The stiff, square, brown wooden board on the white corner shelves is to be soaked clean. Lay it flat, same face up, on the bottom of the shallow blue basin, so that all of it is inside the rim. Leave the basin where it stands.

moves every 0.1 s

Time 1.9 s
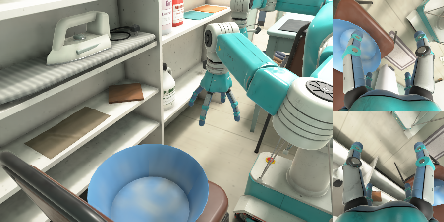C533 R570597498499600500445500417126t500427623i572500623m500572623r428500623e615551555 L535600403500600500555500584126t500573623i573500623m500427623r427500623e561557336

R501499500 L501499500
Lt500503499i503500499m500497499r497500499
Lt500512494i512500494m500488494r488500494
Lt500523485i523500485m500477485r477500485
Lt500526479i527500479m500473479r473500479
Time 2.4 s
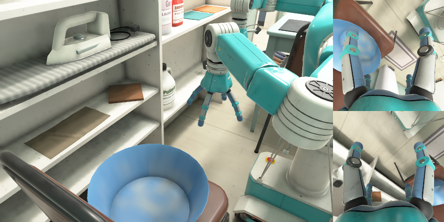C533 R570597498499600500445500417126t500427623i572500623m500572623r428500623e615551555 L535601403500600500555500584126t500585617i584500618m500416618r416500618e561557336

Lt500520482i521500481m500479481r479500481
R500498499 Lr488500488
Li505500494m500495494
hold
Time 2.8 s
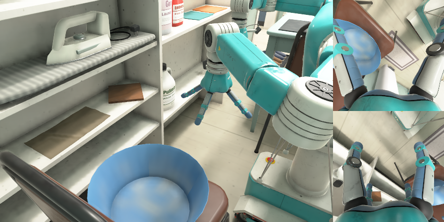C533 R570597498499600500445500417126t500427623i572500623m500572623r428500623e615551555 L535601403500600500555500584126t500602603i601500603m500399603r397500602e561557336

Lt500502498i503500497m500497497r500500499
L497500501504501503500t500491508i494500506m500506506r510500509
L492502505510501508500t500488510i488500510m500512510r512500510
L490504507514501511500t500488509i487500510m500513510r507500506
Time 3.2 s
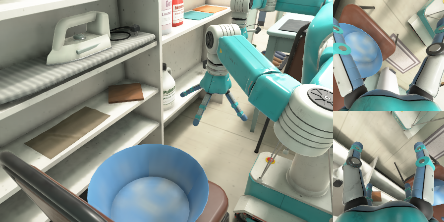C533 R570597498499600500445500417126t500427623i572500623m500572623r428500623e615551555 L534601404495600507556497583126t500597607i598500607m500402607r405500610e563562335

L489504508515501511500t500491506i488500508m500512508
L488504509516501511500t500493505i490500507m500510507r498500497
L487503510516501511500i496500503m500504503r490500491
L487503511516501511500t500496503i496500503m500504503r485500485
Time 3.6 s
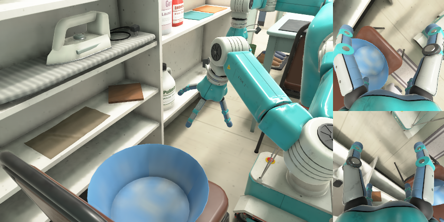C533 R570597498499600500445500417126t500427623i572500623m500572623r428500623e615551555 L529603408482595527557488581126t500587613i586500615m500414615r410500614e570577332

L487502513516500510500t500496503r487500487
L487502514517500509500t500492504i485500507m500515507r502500502
L486501515517499509500t500498502i499500501m500501501r501500501
L485501516517498509500r510500507
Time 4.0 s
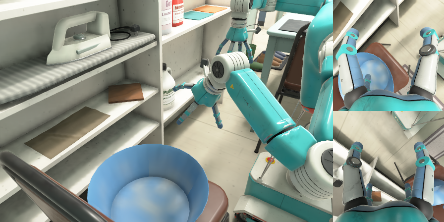C533 R570597498499600500445500417126t500427623i572500623m500572623r428500623e615551555 L522604415468580551560476576126t500581618i577500620m500423620r401500606e576591334

L485500517517498508500t500502499r508500505
L485499519518498508500r509500505
L484497521518497508500t500499500i499500500m500501500r507500505
L484496524518497507500t500501500i500500499m500500499r508500505
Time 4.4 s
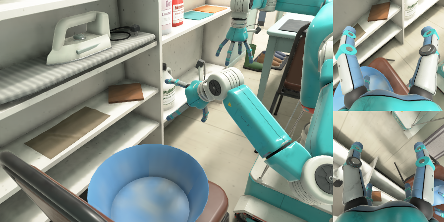C533 R570597498499600500445500417126t500427623i572500623m500572623r428500623e615551555 L515604424457560568561464570126t500582617i582500618m500418618r411500613e580603340

L484495526518496506500t500501500
L484493529517495505500r504500503
L483490532517493505500i501500500m500499500
L482487536517492505500
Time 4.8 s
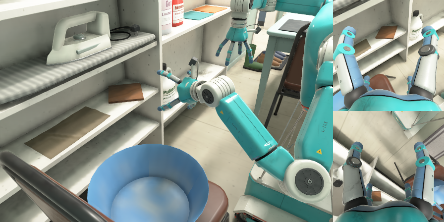C533 R570597498499600500445500417126t500427623i572500623m500572623r428500623e615551555 L507601437448537577559451564126t500583617i582500617m500418617r417500617e580615352

L482485539517491504500t500499500
L483483542516490503500
L483480545515489503500
L484477546513489503500
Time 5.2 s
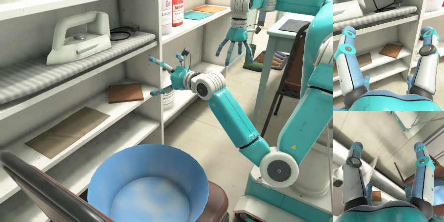C533 R570597498499600500445500417126t500427623i572500623m500572623r428500623e615551555 L499594455435516575553439559126t500582617i583500617m500417617r417500617e576627376

L485476546511488503500
L486475546509488502500
L488473546508488501500
L490474542507489501500
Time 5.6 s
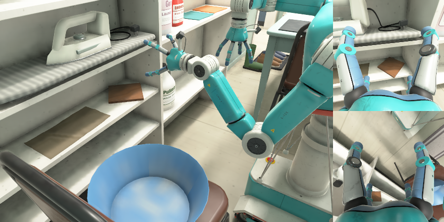C533 R570597498499600500445500417126t500427623i572500623m500572623r428500623e615551555 L492583475423504564545432558126t500582617i583500617m500417617r417500617e575629409

L492477536505490501500
L495484523503493501500e503491534
L499492509
L500498500
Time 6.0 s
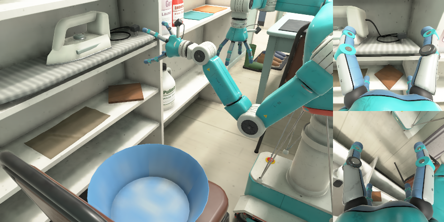C533 R570597498499600500445500417126t500427623i572500623m500572623r428500623e615550555 L490577486417500556540429558126t500582617i583500617m500417617r417500617e576625425

hold
hold
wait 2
L501497499
hold
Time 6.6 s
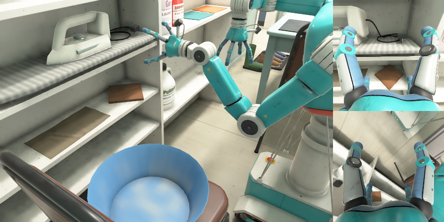C533 R570597498499600500445500417126t500427623i572500623m500572623r428500623e615551555 L490576486417500556540429558126t500582617i583500617m500417617r417500617e576625425

hold
L501498499
R501501500 L501501499
R501506500e498514501 L501506499e501508500
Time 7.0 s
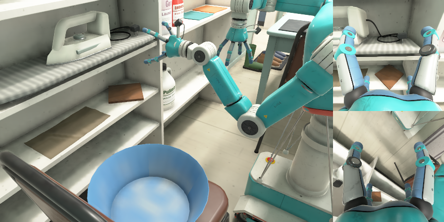C533 R570597498499600500445500417126t500427623i572500623m500572623r428500623e615551555 L490576486417500556540429558126t500582617i583500617m500417617r417500617e576625424

R500512500e496525501 L500513500e499515501
R500519500e495532501 L499520501e498522501
R500522500500500500500e495533502 L500523500500500500500e499524501
R501527499e495536502 L501527500e502526500
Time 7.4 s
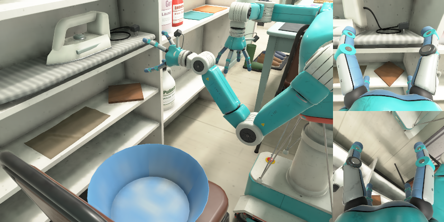C533 R570607498500600500445500417126t500427623i572500623m500572623r428500623e613563556 L489587486417501556539429559126t500582617i583500617m500417617r417500617e576634425

R501524499e495532502 L501524500500500500500e501525501
R501521500500500499500e495529502 L501520500e499524501
R500519500e495527502 L501518500e498523501
R500520499e495527502 L500520499e498523501
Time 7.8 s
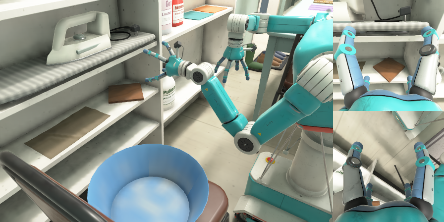C533 R570616498501600499444500417126t500427623i572500623m500572623r428500623e611576556 L490596486417501556539429559126t500582617i583500617m500417617r417500617e576644425

R501518499e495526502 L501519499e498523502
R501518500e495527503 L501518500e497523502
R500519500e495527503 L501519500e497523502
R500519500e494527503 L501519500e497523502
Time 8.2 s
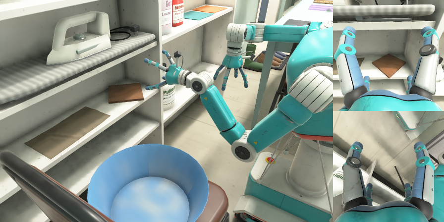C533 R570626498501600499445500417126t500427623i572500623m500572623r428500623e609588557 L490606486417501556539429559126t500582617i583500617m500417617r417500617e575654426

R501519500e494528502 L501519499e497524502
R501520500e494528502 L501519499500500500500e497524502
R501520499e494528502 L500519500e497524502
R500518499500500501500e494527501 L501517500e497523502
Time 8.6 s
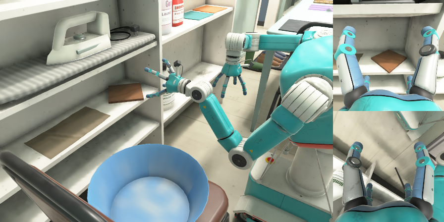C533 R570635498500600499444500417126t500427623i572500623m500572623r428500623e606600558 L489615486417501556539429559126t500582617i583500617m500417617r417500617e574665426

R500517499e494526501 L501515499e497523502
R501513500e493523501 L501511499500500501500e494521503
R501507500501500501500e493518500 L501505500e493517504
R501500500e496509499 L501499500501500501500e495508503
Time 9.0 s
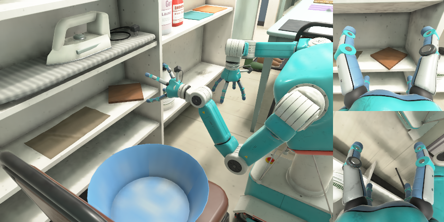C533 R570640498499600500444500417126t500427623i572500623m500572623r428500623e603610559 L490619486417501556540429559126t500582617i583500617m500417617r417500617e572673428

hold
hold
hold
hold
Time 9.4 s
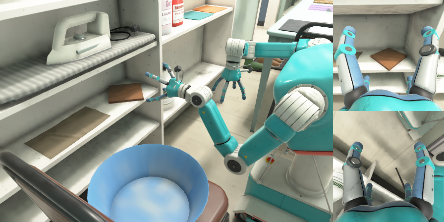C533 R570640498499600500444500417126t500427623i572500623m500572623r428500623e603610558 L490619486417500556540429558126t500582617i583500617m500417617r417500617e571674428

hold
hold
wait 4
L487504508
L473509517
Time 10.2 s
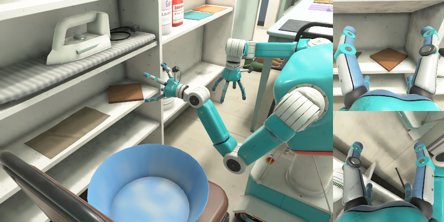C533 R570640498499600500444500417126t500427623i572500623m500572623r428500623e603610558 L486621488417500556540429558126t500582617i583500617m500417617r417500617e571673429

L465509522
L463507523501499499500e480486512
L461505524e477483513
L461502525e475480515
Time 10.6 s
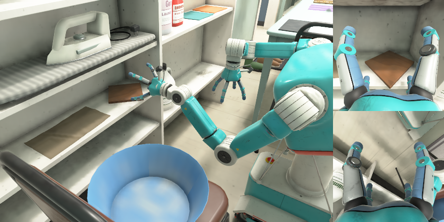C533 R570640498499600500444500417126t500427623i572500623m500572623r428500623e603610558 L472624497417500556539428558126t500582617i583500617m500417617r417500617e562667434

L461499525e475477516
L462498524e475474516
L465498521e477475514
L471498518e481477512
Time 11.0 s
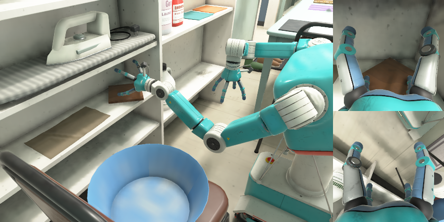C533 R570640498499600500444500417126t500427623i572500623m500572623r428500623e603610558 L454625509417500556539429558126t500582617i583500617m500417617r417500617e552657441

L483498510e489486507
L495498503e496495502
hold
hold
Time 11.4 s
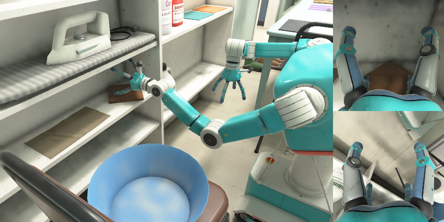C533 R570640498499600500444500417126t500427623i572500623m500572623r428500623e603610558 L451624511417500556539429558126t500582617i583500617m500417617r417500617e549653442

L489498508t500505497i504500497m500496497r496500497
L476499517t500513490i513500491m500487491r487500491
L468498522t500513490i514500490m500486490r486500490
L467500521
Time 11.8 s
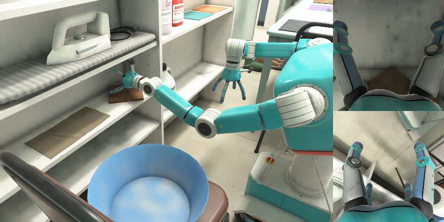C533 R570640498499600500444500417126t500427623i572500623m500572623r428500623e603610558 L442625518417500556539429558126t500593609i593500611m500407611r407500611e543644447

L472503518501500500500
L479507513
L489511507t500501499
L498512502
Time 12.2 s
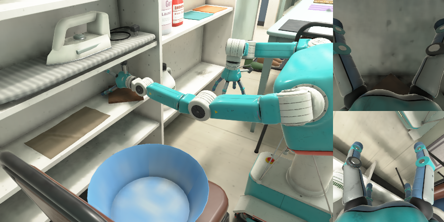C533 R570640498499600500444500417126t500427623i572500623m500572623r428500623e603610558 L433628524417499556540428557126t500596606i597500607m500403607r404500608e536626452

L506509496
L512507491
L519506487r496500496
L524506485r494500495e516544482
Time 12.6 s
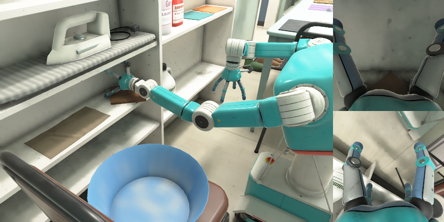C533 R570640498499600500444499417126t500427623i572500623m500572623r428500623e603610558 L437629521417499556540428557126t500597606i597500607m500404608r407500611e540637449

L526506484r493500494e516540481
L525506483498501499500e516534483
L522506486m500498498r493500493e515527487
L516506489r492500492e511519489
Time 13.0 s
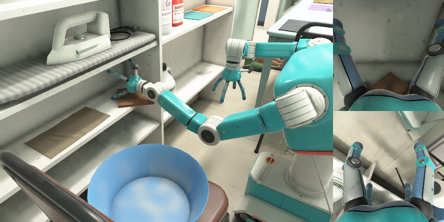C533 R570640498499600500444499417126t500427623i572500623m500572623r428500623e603610558 L446629514417499556540428557126t500597606i597500607m500404608r406500610e546650443

L510506494
Lr491500491
Lm500497498r490500490
Lr489500489
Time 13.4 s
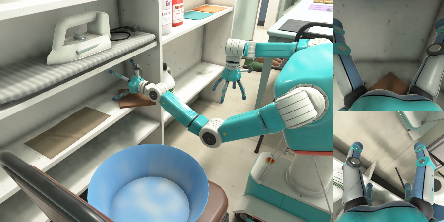C533 R570640498499600500444499417126t500427623i572500623m500572623r428500623e603610558 L448628513417499556540428557126t500597606i597500607m500402607r404500609e547652442

L503506499m500498498
L506506497r491500490
L508505495r492500490
L508505495m500497497r492500490
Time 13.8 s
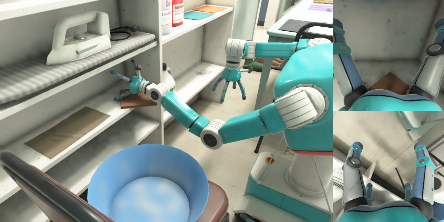C533 R570640498499600500444499417126t500427623i572500623m500572623r428500623e603610558 L450628512417499556540428557126t500597606i597500607m500403608r402500607e548653442

L506503496r492500490
L503491498r493500490
L503480498m500498497r493500490
L517480490m500500499r497500494
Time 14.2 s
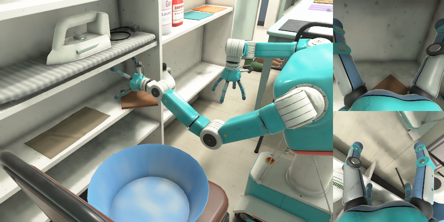C533 R570640498499600500444500417126t500427623i572500623m500572623r428500623e603610558 L452623511417500556539428558126t500597606i597500607m500403607r398500603e548653441

L533491480t500496503i495500503m500504502r498500497e516523484
L543499474t500488510i487500509m500510507r508500506
L546499471500501501500i487500509m500512509r507500506
L548499471t500490508i488500508m500512509r505500504
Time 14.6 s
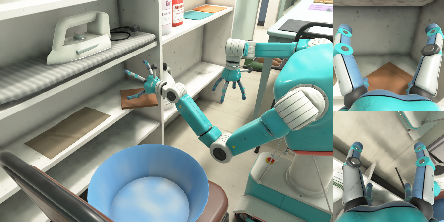C533 R570640498499600500444499417126t500427623i572500623m500572623r428500623e603610558 L469623499418500557540429558126t500586615i586500615m500414615r407500611e557664434

L548500470t500486509i488500508m500513508r501500500e531525480
L548500470t500486507i488500507m500515506r499500497e532523479
L546504470t500488505i488500505m500515504r486500486e534521478
L539518475t500492502i487500503e538520476
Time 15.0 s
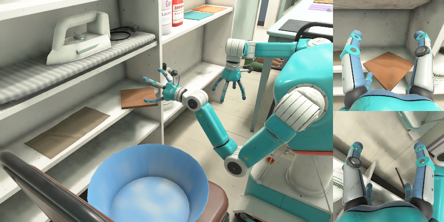C533 R570640498499600500444499417126t500427623i572500623m500572623r428500623e603610558 L489625486418500557540428557126t500571623i572500623m500431623r404500609e571674426

L529533482i489500501m500513501e541518474
L516540491i488500500m500513500
L505538497t500498500i489500500m500512500
L500525499t500497500i489500500m500512500
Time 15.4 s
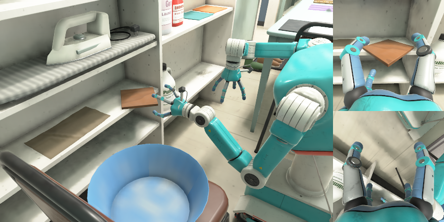C533 R570640498499600500444500417126t500427623i572500623m500572623r428500623e603610558 L494641482417500556540428558108t500567624i557500623m500446623r397500601e586680417

Lt500491499i489500499m500512500
Lt500489499i489500499m500512500
Lt500489500i488500500m500512500
Lt500491500i488500500m500512500
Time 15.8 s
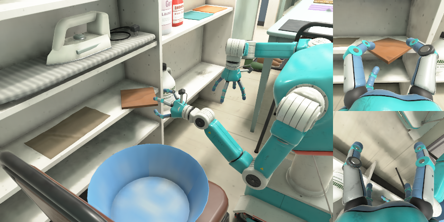C533 R570640498499600500444500417126t500427623i572500623m500572623r428500623e603610558 L494642482418500557540428557081t500554623i544500623m500460623r396500601e587680416

Lt500493500i488500500m500510500
Lt500495500i490500500m500505500
L500498501t500496500i495500500m500504500
Li497500500
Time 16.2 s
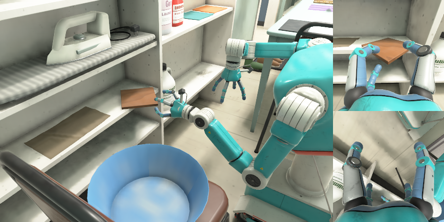C533 R570640498499600500444500417126t500427623i572500623m500572623r428500623e603610558 L494642482418500557540428557068t500548623i533500623m500467623r396500601e587680416

Lt500497500
Lt500497500
Lt500496500i499500500
Lt500496500
Lt500497500
Lt500497500
Lt500495500
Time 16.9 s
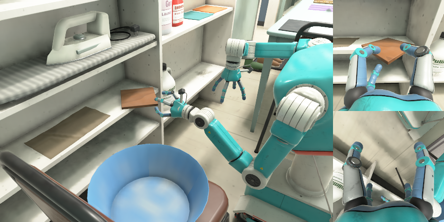C533 R570640498499600500444500417126t500427623i572500623m500572623r428500623e603610558 L494642483418500557540428557059t500541623i532500623m500468623r396500601e587680416

Lt500498500i498500500m500502500r501500501
Lt500491498i486500496m500514495r509500509
Lt500497500i500500501m500499500r502500502
Lt500496500i503500501m500496501r508500506
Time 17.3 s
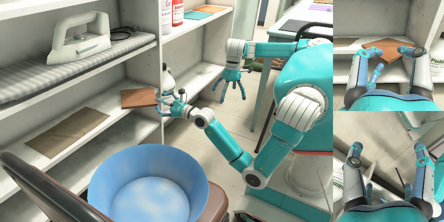C533 R570640498499600500444500417126t500427623i572500623m500572623r428500623e603610558 L494642483418500557540428557046t500534622i525500622m500475621r403500608e587680416

Lt500498501r504500502
Lr503500501
Li502500500r499500498
Lr497500496
Lt500493498i490500497m500510497r492500493
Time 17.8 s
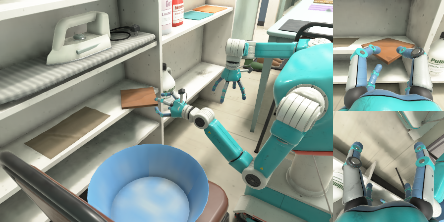C533 R570640498499600500444500417126t500427623i572500623m500572623r428500623e603610558 L494642483418500557540428557051t500532623i531500623m500468623r410500614e587680416

Lt500479491i471500487m500529487r510500506
Lt500501500i502500500m500498500r493500493
Lr498500497
Li517500506r493500494
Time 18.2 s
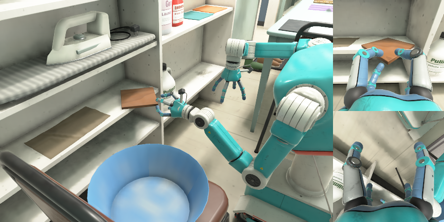C533 R570640498499600500444500417126t500427623i572500623m500572623r428500623e603610558 L494642483418500557540428557043t500529622i527500622m500473622r410500614e587680416

Lm500492502r496500496
hold
hold
Lr494500494
Lt500486496i480500493m500520493r501500501
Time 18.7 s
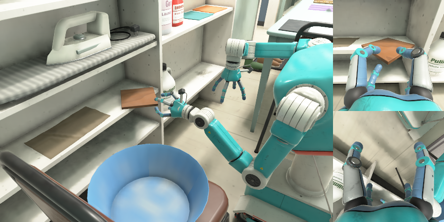C533 R570640498499600500444500417126t500427623i572500623m500572623r428500623e603610558 L494642483418500557540428557049t500531623i531500623m500469623r409500613e587680416

Lt500474488i463500480m500537481r521500512
Lt500468481i458500469m500542470r540500516
Lt500514504i518500506m500482506r489500490
L500500500t500529510i531500511m500469511r527500500
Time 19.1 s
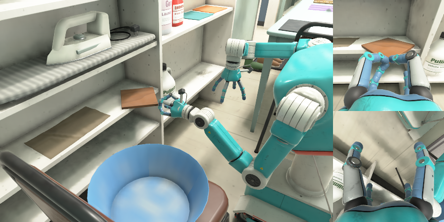C533 R570640498499600500444500417126t500427623i572500623m500572623r428500623e603610558 L494642483418500557540428557017t500517618i513500617m500487617r425500622e587680416

L499503500t500527509m500470510r532500498
L498505500
L497505500i507500501
L496504501499500500500
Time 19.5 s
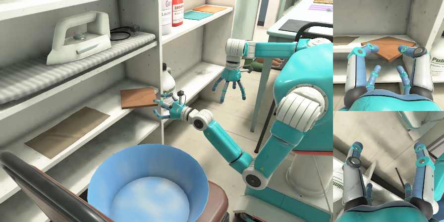C533 R570640498499600500444500417126t500427623i572500623m500572623r428500623e603610558 L493644483418500557540429558059t500536623i536500623m500464623r462500623e587680416

L496504502
L496503502
L496503502
L495502502
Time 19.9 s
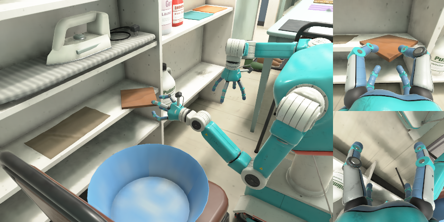C533 R570640498499600500444500417126t500427623i572500623m500572623r428500623e603610558 L491647484418500557540429558060t500536623i537500623m500463623r463500623e586680416

L495501503
L495500504
L495500504
L494499503
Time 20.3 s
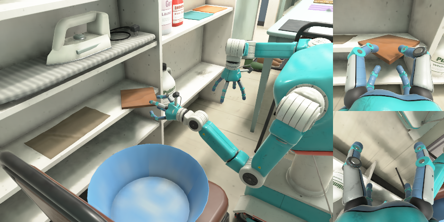C533 R570640498499600500444500417126t500427623i572500623m500572623r428500623e603610558 L489647485418500557540429558060t500536623i537500623m500463623r463500623e584680417

L494499503
L494498504
L495498504e494498502
L495498504e494498502
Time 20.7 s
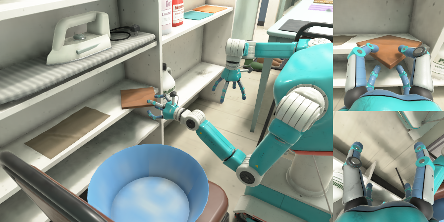C533 R570640498499600500444500417126t500427623i572500623m500572623r428500623e603610558 L486647487418500557540429558060t500536623i537500623m500463623r463500623e582679419

L495498504e495498503
L494499503e495498503
L494499503e495498503
L494498503e494498503
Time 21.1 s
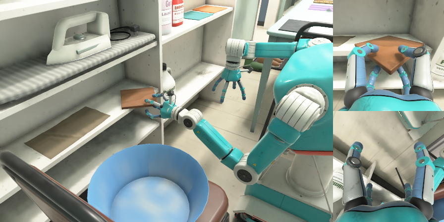C533 R570640498499600500444500417126t500427623i572500623m500572623r428500623e603610558 L483647489418500557540429558060t500536623i537500623m500463623r463500623e580678420

L494498504e494498504
L494498504e495498504
L495498504e495498503
L495498503t500498500i496500500m500503500r504500500e495498503
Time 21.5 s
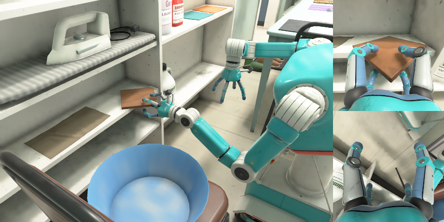C533 R570640498499600500444500417126t500427623i572500623m500572623r428500623e603610558 L480647491418500557540429558060t500536623i537500623m500464623r463500623e577677421

L494498504t500487497i480500495m500519495r520500495e495498504
L494498504t500495500i495500500m500505500r505500500e495498504
L495498504500499500500t500497501i497500501m500503501r504500501e495498503
L496498503t500500502i503500502r497500502e496498502
